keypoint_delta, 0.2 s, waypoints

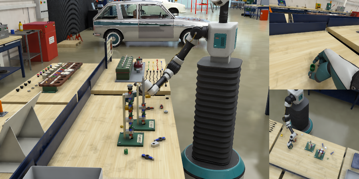R -69 818 2013, -35 86 -36, -72 0 69, 19, tips 15 23 125, 15 70 126, 7 44 74, -10 40 66, -21 39 59. Base. Camera 1587, 0 32 95, 100 1 0

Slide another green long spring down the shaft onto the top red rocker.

R496510501494500508510500492t500508500i501491500m500500499r500500500l500500499 B499500500
